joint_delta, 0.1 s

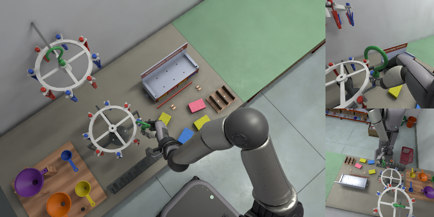R joints 134 11 24 129 34 62 33, 517 -78 196, 64 42 -64, 54 -84 0, 6, tips 12 26 105, 13 52 106, 6 37 55, -8 35 49. Torso joints 763. Base. Camera 331 9 1092, 21 -20 -96, -70 -72 0

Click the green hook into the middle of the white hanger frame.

R502534476460372397467494t501508498i501493498m500500500r500500500
